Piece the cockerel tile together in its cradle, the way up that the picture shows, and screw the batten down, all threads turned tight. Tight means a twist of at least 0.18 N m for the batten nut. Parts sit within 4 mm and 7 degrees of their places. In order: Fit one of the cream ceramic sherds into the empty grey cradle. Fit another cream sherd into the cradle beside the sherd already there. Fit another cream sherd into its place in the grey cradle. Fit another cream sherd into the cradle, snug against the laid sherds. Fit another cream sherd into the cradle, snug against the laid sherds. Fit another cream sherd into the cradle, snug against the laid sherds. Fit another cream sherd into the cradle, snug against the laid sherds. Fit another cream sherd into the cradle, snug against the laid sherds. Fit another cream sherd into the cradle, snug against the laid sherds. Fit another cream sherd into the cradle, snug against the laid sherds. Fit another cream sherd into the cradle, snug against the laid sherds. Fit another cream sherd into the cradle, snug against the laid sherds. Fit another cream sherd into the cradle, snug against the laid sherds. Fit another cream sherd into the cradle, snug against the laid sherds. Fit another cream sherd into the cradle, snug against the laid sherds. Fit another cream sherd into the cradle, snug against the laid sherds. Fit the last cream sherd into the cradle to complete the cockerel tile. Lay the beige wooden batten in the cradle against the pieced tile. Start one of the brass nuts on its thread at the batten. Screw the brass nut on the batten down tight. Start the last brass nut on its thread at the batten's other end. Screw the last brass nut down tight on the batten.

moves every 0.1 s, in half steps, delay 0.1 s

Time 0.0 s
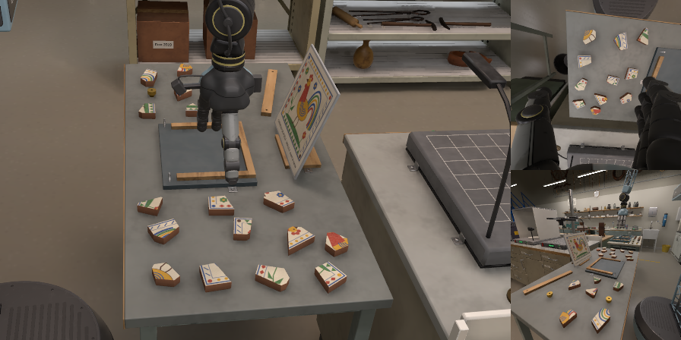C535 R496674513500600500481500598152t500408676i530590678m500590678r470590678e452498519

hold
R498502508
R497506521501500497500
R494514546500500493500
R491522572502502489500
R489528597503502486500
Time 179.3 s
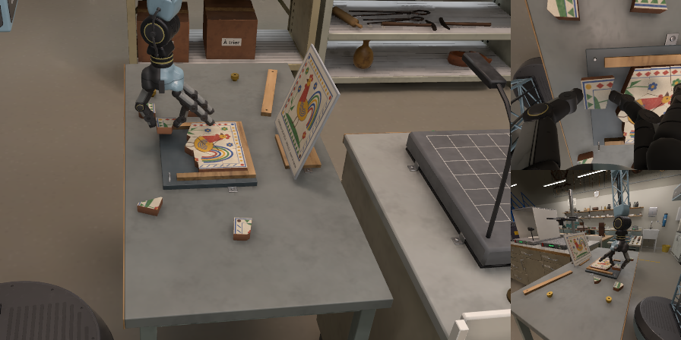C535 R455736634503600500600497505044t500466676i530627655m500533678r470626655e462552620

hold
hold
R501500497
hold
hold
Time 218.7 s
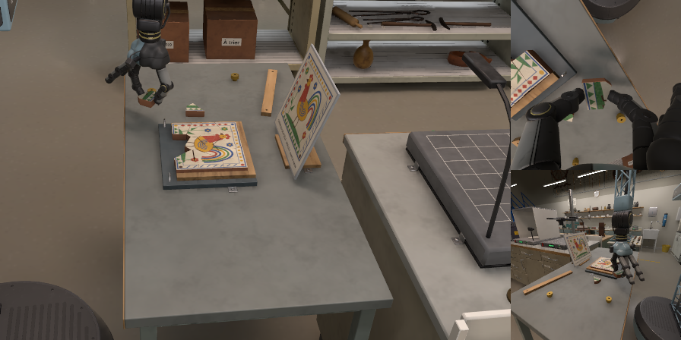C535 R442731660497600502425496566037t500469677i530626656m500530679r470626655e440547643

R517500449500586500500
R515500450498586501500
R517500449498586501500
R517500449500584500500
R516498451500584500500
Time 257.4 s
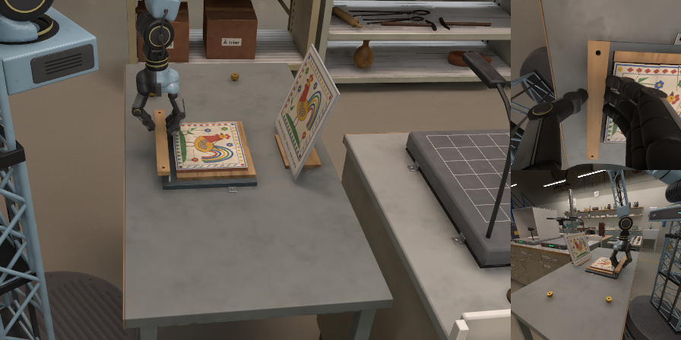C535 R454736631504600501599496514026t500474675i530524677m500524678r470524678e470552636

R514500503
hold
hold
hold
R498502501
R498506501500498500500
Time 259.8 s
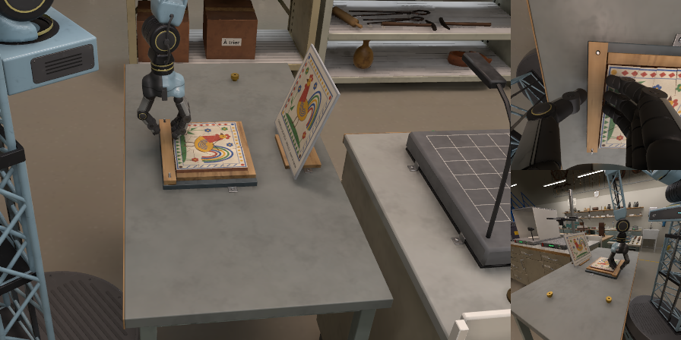C535 R456739631504600501599496514030t500472675i530526677m500526678r470525678e472556637

Rt500495500
Rt500495500r500504500
R500498500
R500490500
R499478498
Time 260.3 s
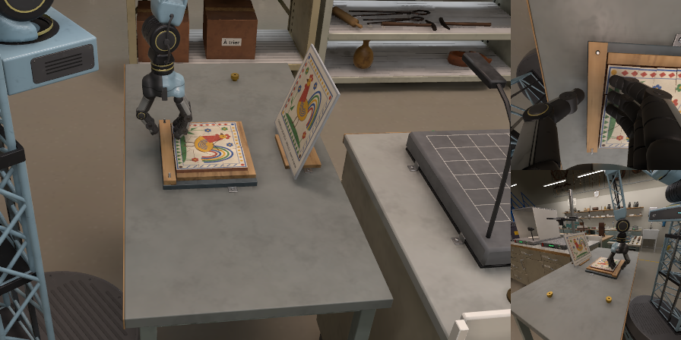C535 R456739631503600501599496514041t500467675i530531677m500531678r470531678e471555636

R499470498
R500468500499500503500
R501476502
hold
hold
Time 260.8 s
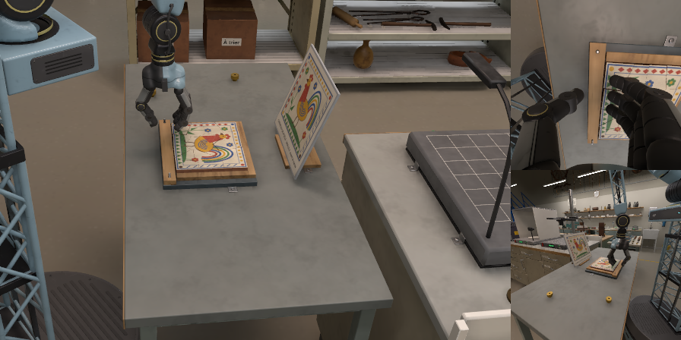C535 R456732631502600501599498515041t500466675i530531677m500531678r470532678e467548634

hold
Ri500500501
Rt500496502i500507502m500504502r500506502
Rt500482506i500528505m500519505r500525504
Rt500465506i500564496m500536504r500559498
Rt500452501i500575484m500550499r500572486
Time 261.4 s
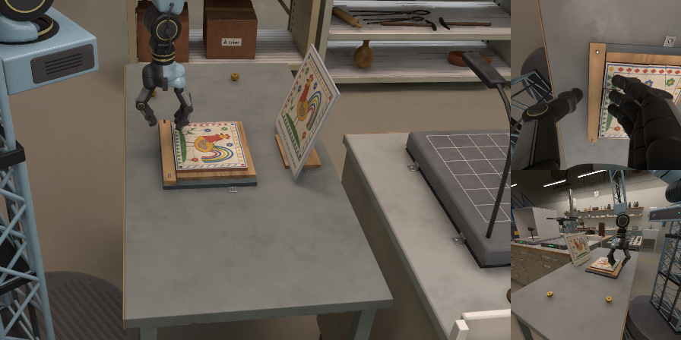C535 R456732631502600500599498515063t500457679i530549682m500543682r470548682e467548634

Rt500458496i500560477m500540496r500563476
Rt500474495i500525486m500524495r500536480
Rt500485495i500511492r500517488
Ri500508493
Rt500496498m500501499r500504497
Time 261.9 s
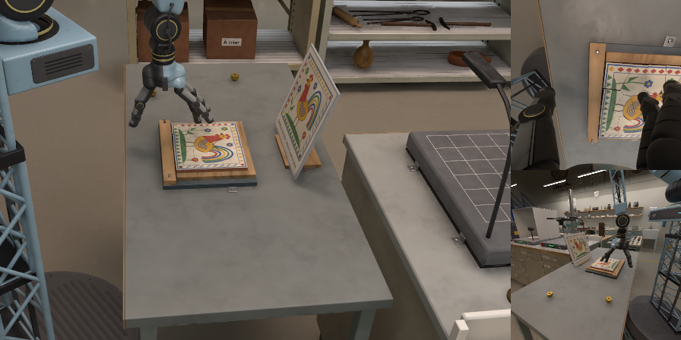C535 R456732631502600500599498515152t500410677i530619662m500590679r470622659e467548634

R499498506500494500500t500502499m500497500
R496496517500486500500t500507499m500493500
R490496537501470497500t500509499m500490500
R485494562501452497500t500510499m500490499
R480494584501434497500t500510500m500490500
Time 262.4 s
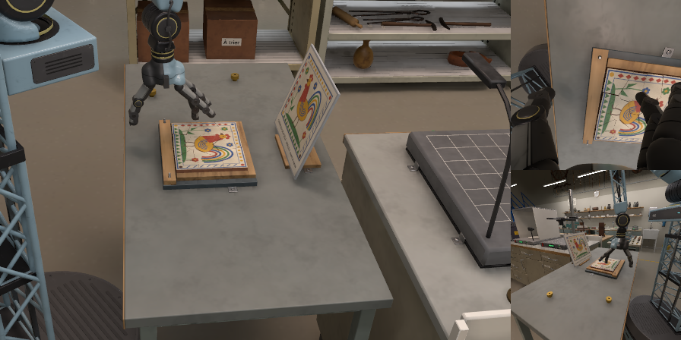C535 R454731637503600501595497531141t500416676i530624657m500581679r470625657e460546641

R476496596501422497500t500508500m500490500
R474500604501416497500t500507500m500490500
R474500607502414499500t500506500m500489500
R474500607502414499500t500506500m500489500
R474500607502414499500t500507500m500489500
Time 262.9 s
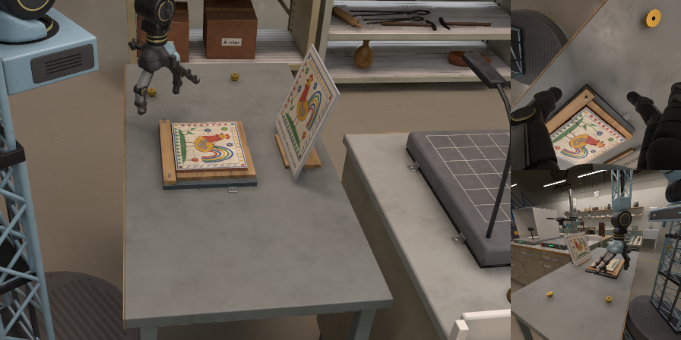C535 R448731665502600504547495588113t500428676i530625657m500565678r470625657e441546657

R474500607500414500500t500508500m500489500
R475502606501414502500t500509500m500489500
R478514595503424501500t500509500m500488500
R481532578503436501500t500509500m500488500
R486538556503456501500t500509500m500488500
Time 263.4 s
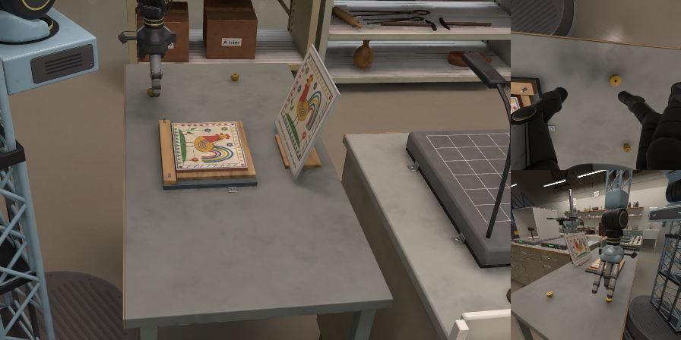C535 R441733692499600505470495595085t500439676i530625657m500547678r470625657e437553664

R494532532503476501500t500509500m500489500
R497518514503488501500t500509500m500489500
Rt500509500m500495500
Rt500510500m500496500
R501500497500502500500t500511500
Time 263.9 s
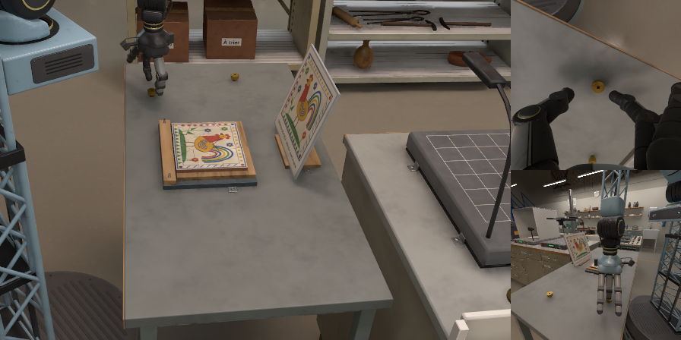C535 R439739699497600505453494588059t500451676i530625657m500533678r470625657e438558666

Rt500512500
Rt500502499m500496499
Rt500510497i500496504m500484495r500497503
Rt500503499i500500499m500501500r500499500
Rt500505500i500501499m500505501
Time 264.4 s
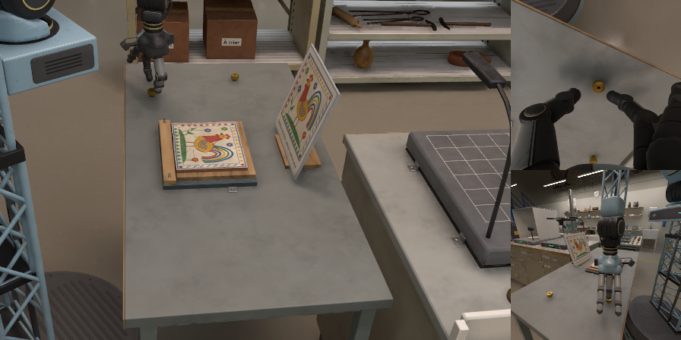C535 R439739699497600505454494588036t500463675i530623658m500523676r470624658e438558666

Ri500502498r500502498
Rr500502499
hold
hold
R497506502
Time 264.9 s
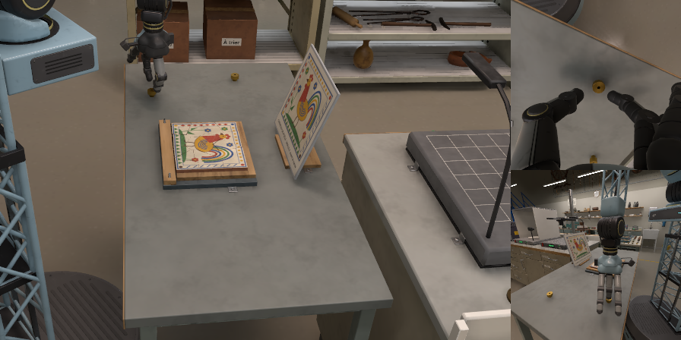C535 R439739699497600505454494589041t500466676i530625657m500531678r470625656e438558666

R494516506
R493526507
R494532506
R498530504
R498524501
